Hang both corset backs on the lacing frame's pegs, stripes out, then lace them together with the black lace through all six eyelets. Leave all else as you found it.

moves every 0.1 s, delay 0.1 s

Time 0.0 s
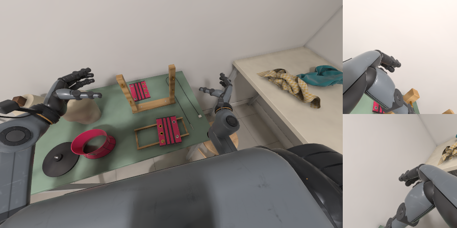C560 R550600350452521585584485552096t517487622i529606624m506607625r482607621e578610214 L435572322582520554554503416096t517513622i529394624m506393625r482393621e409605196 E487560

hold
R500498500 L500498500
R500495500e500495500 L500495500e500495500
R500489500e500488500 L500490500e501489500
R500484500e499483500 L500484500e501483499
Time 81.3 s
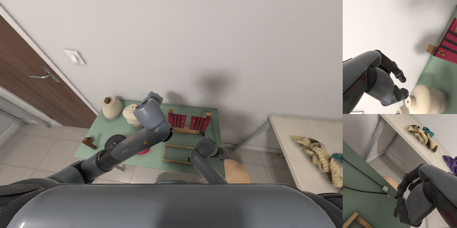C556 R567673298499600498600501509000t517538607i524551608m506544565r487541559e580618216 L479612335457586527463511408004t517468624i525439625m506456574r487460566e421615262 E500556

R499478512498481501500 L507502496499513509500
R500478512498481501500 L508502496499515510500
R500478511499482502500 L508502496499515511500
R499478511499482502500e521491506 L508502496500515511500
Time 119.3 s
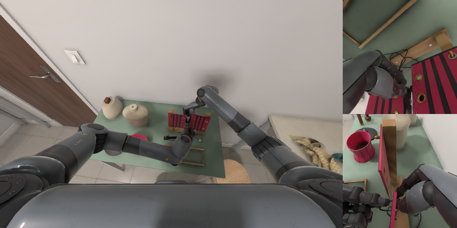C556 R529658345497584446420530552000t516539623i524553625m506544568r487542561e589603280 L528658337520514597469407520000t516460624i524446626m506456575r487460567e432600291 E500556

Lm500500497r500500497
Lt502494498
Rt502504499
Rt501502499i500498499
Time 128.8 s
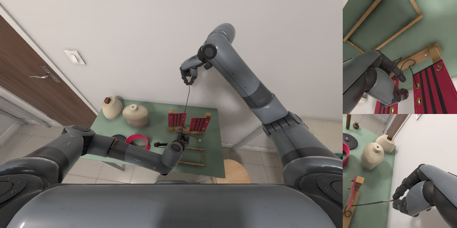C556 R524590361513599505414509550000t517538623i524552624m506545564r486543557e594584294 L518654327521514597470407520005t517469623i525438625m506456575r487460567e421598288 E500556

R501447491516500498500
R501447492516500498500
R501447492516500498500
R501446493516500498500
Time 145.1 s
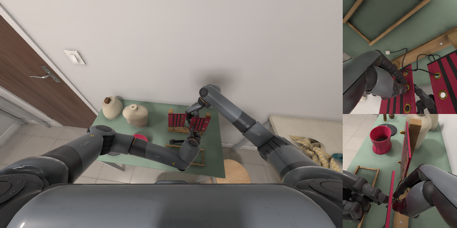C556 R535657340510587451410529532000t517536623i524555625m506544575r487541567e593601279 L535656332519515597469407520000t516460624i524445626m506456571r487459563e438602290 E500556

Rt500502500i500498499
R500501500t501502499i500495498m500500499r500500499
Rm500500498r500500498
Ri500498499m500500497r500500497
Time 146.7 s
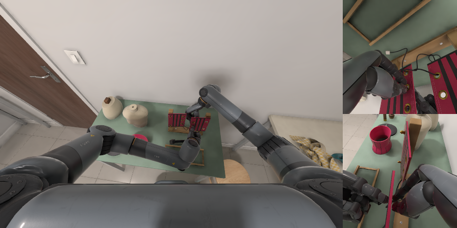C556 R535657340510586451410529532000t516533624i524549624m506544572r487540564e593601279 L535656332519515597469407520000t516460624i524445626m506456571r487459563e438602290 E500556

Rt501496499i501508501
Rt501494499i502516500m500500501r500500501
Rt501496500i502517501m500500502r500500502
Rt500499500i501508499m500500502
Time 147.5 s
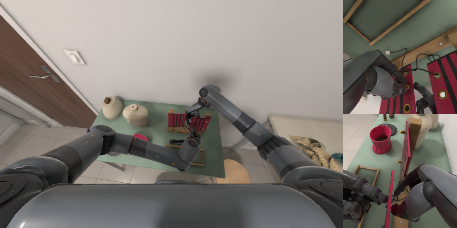C556 R536657340510586451410529532008t517528623i525562625m506544575r487540567e593601279 L535656332519515597469407520000t516460624i524445626m506456571r487459563e438602290 E500556

Rt500502500
R500500500
hold
Rt500501500i500498500
Rt500504500i499494500
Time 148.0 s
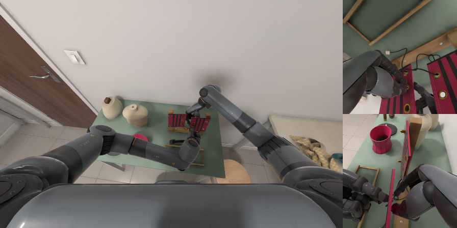C556 R536657340510586451410529532006t517530623i525561625m506544575r487540567e593601279 L535656332519515597469407520000t516460624i524445626m506456571r487459563e438602290 E500556

Rt500504500
Rt500504500i499494500
Rt500504500i499494499
Rt500504500
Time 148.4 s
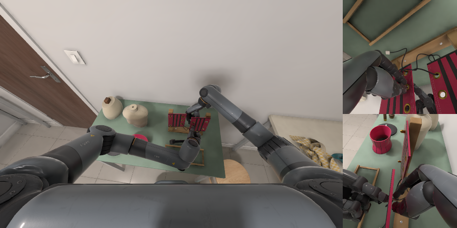C556 R536657340510586451410529532000t517534623i524555625m506544575r487540567e593601279 L535656332519515597469407520000t516460624i524445626m506456571r487459563e438602290 E500556

Rt500504500
Rt500501499
Rt501501499i500497499m500500498r500500498
hold
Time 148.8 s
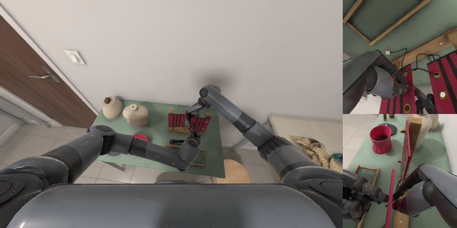C556 R536657340510586451410529532000t517536623i524553625m506544575r487540567e593601279 L535656332519515597469407520000t516460624i524445626m506456571r487459563e438602290 E500556

Rt501502500i500496499m500500497r500500497
hold
Ri500497499
Rt500503499m500500499
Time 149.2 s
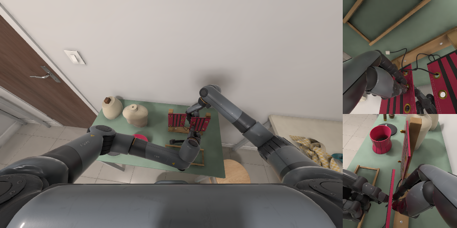C556 R536657340510587451410529532000t517536624i524552625m506544572r487540564e593601279 L535656332519515597469407520000t516460624i524445626m506456571r487459563e438602290 E500556

hold
hold
Rt500504499i499496499
Rt501507498i500493497m500500498r500501498
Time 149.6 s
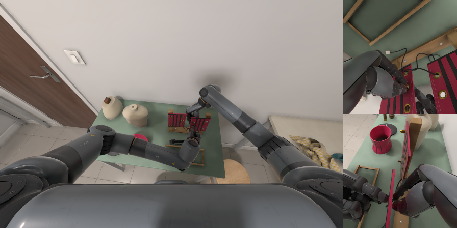C556 R536657340510586451410529532000t517536623i524552625m506544571r487540564e593601279 L535656332519515597469407520000t516460624i524445626m506456571r487459563e438602290 E500556

Rm500500497r500500497
Ri499493497m500500497r500500497
Rm500500497r500500497
Rm500500497
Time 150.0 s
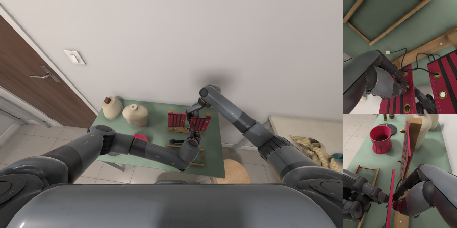C556 R536657340510586451410529532000t517537623i524552625m506544568r487541561e593601279 L535656332519515597469407520000t516460624i524445626m506456571r487459563e438602290 E500556

Rm500500497r500501498 Lt501495498i500505498
Lt501498499i500503499
Lt501504499i500497499m500500502r500500502
Lt501508500i501494500m500500503r500501503
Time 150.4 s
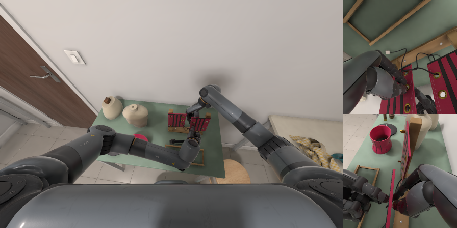C556 R536657340510586451410529532000t517537623i524551625m506544565r487542558e593601279 L535656332519515597469407520000t516460624i524445625m506456571r487459563e438602290 E500556

Lt501508500i501494500m500500503
Lt500506500r500500502
Rm500501500r500501499
hold
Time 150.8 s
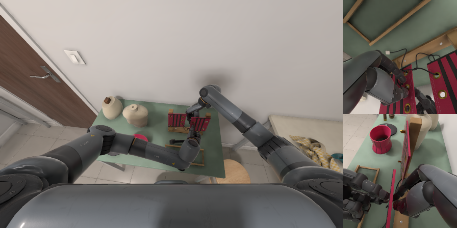C556 R536657340510586451410529532000t516537623i524551625m506544565r487542558e593601279 L535656332519515597469407520004t517468624i525439625m506456575r487460567e438602290 E500556

hold
hold
L500500498
L498500492
R500500501 L494499484
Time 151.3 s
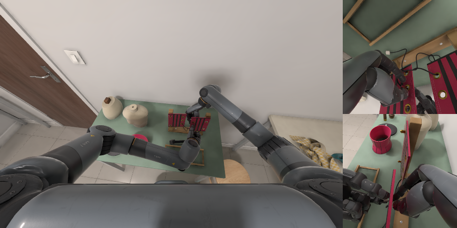C556 R536657340510586451410529532000t516537623i524551625m506545565r486543557e593601279 L535656331519515597469407520005t517469624i525439625m506456575r487460567e438603290 E500556

R501500507 L486497482
R502499514501500500500 L478494485501501500500
R503496521503502500500 L473490495
R503491524506504499500 L472487504501501500500
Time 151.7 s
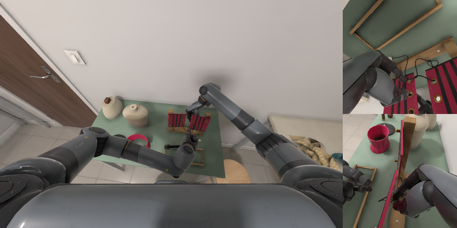C556 R537656345510587452410528534000t516537623i524551625m506545565r486543557e592600283 L526653325520514597469407520005t517469624i525439625m506456575r487460567e429602289 E500556

R503483525509505499500 L475487508
R502474525511505499500 L480489506
R501463522512504499500 L489493502
R500454519512502499500 L497497500500500500500
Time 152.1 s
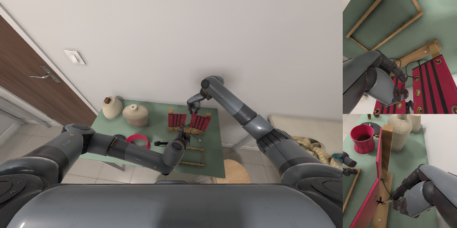C556 R537646356508593465413524543000t516537623i524551624m506545565r486543557e593597284 L518648327521513597469407519005t517469624i525439625m506456575r487460567e420597289 E500556

R499450516512500499500
R498449514511500498500
R497448508510500499500
R497447502508500499500
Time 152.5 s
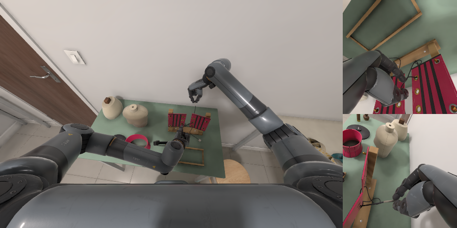C556 R536624363510598482414518547000t516537623i524551624m506545565r486543557e597592287 L518648327521514597469407520005t517469624i525439625m506456575r487460567e420597289 E500556

R497447497506500499500
R497447495506500499500
R496448494507500499500
R496447493509500499500
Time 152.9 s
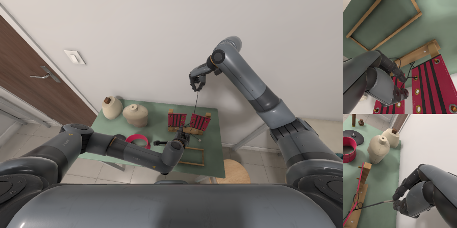C556 R535601361511599492414514549000t516537623i524551624m506545565r486543557e599585290 L518648327521514597469407520005t517469624i525439625m506456575r487460567e420597289 E500556

R496447492512500498500
R497447492515500498500
R497448491516500498500 L500500500
R497448491516500498500t503507499
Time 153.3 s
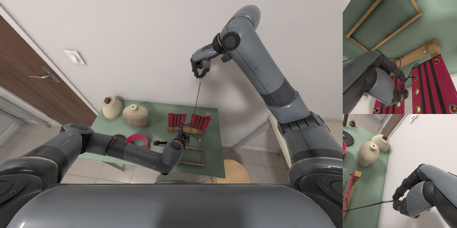C556 R534578359514598513414506551000t516537623i524551624m506545565r486543557e602579291 L518648327521514597469407520005t517469624i525439625m506456575r487460567e420597289 E500556

R497447493516500498500
R497448494516500498500
R497449494516500498500
R497450494516500498500
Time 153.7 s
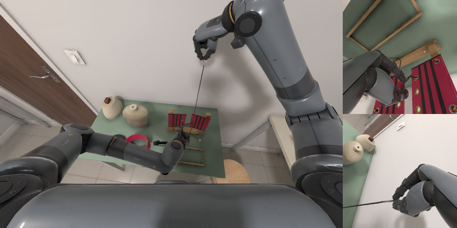C556 R532555356517592537414495551000t516537624i524551625m506545565r486543557e603571295 L518648327521514597469407520005t517469624i525439625m506456575r487460567e420597289 E500556

R498455495514500498500
R498462495512500498500
R499469496510500499500
R500475497508500499500
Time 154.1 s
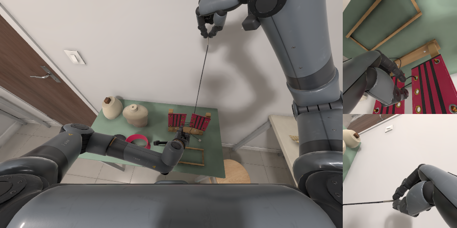C556 R532537355519583553414488550000t516537624i524551625m506545565r486543557e602563298 L518648327521513597469407520005t517469624i525439625m506456575r487460567e420597289 E500556

R500479498507500499500
R500484498505500499500
R500501501499500500500e497503502
R501522505493500501500
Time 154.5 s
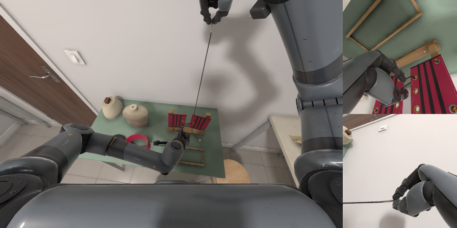C556 R532532355520579558414486549000t516537624i524551625m506545565r486543557e602561299 L518648327521514597469407520005t517469624i525439625m506456575r487460567e420597289 E500556

R501540509488500502500
R502550511484500502500
R503554511482500502500
R503554510482500502500
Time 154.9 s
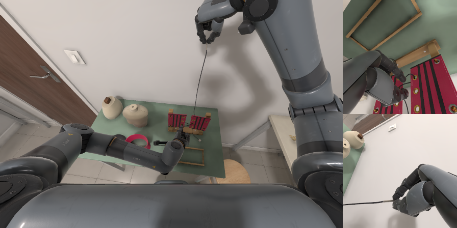C556 R533552358518590539414495551000t516537624i524551625m506545565r486543557e602569296 L518648327521514597469407520005t517469624i525439625m506456575r487460567e420597289 E500556

R502555507483500502500
R502555506483500502500
R503555505483500503500
R504555505483500503500
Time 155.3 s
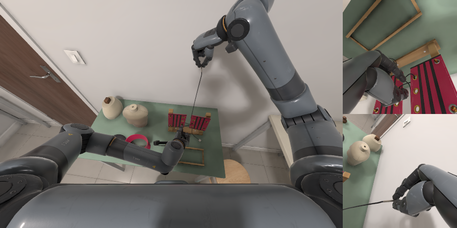C556 R534576360514598514414505551000t516537624i524551625m506545565r486543557e602578293 L518648327521514597469407520005t517469624i525439625m506456575r487460567e420597289 E500556

R504556505483500502500
R503555505483499502500
R503555505483500502500
R502556503484500502500
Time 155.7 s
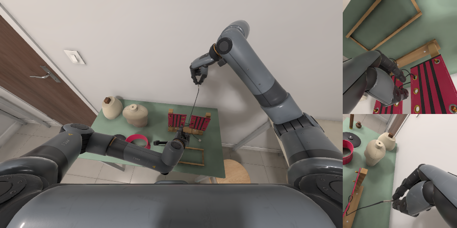C556 R535600362511599488414516548000t516537624i524551625m506545565r486543557e599584291 L518648327521514597469407520005t517469624i525439625m506456575r487460567e420597289 E500556

R501556502485500502500
R500555500485500502500
R496555496487500502500
R492555493489500501500
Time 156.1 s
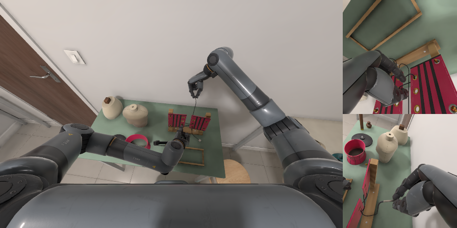C556 R535625361508594467413523544000t516537624i524551625m506545565r486543557e593590291 L518648327521514597469407520005t517469624i525439625m506456575r487460567e420597289 E500556

R490554492490500501500
R491550492490500501500
R493542493492500501500
R495529495495500501500
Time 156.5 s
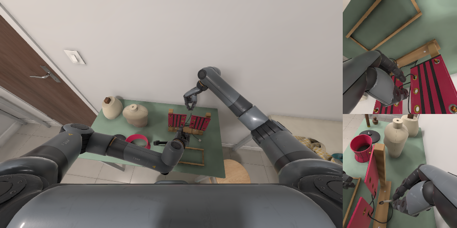C556 R531646357507588453413528540000t516537624i524551625m506545565r486543557e586595291 L518648327521514597469407520005t517469624i525439625m506456575r487460567e420597289 E500556

R497515497
hold
R500500499500500500500
hold
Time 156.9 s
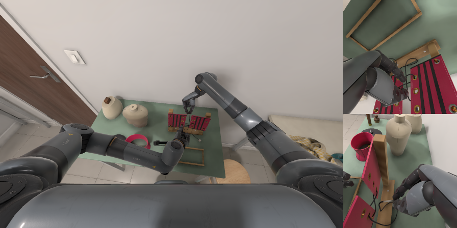C556 R530650356507587451413529539000t516537624i524551625m506545565r486543557e585596291 L518648327521514597469407520005t517469624i525439625m506456575r487460567e420597289 E500556

hold
hold
hold
hold
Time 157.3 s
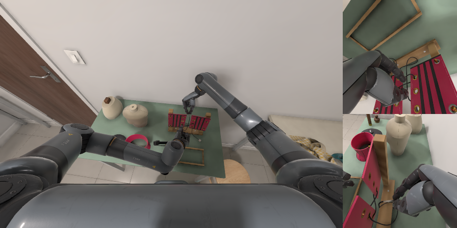C556 R530650356507587451413529539000t516537624i524551625m506545565r486543557e585596291 L518648327521514597469407520005t517469624i525439625m506456575r487460567e420597289 E500556

hold
hold
hold
hold
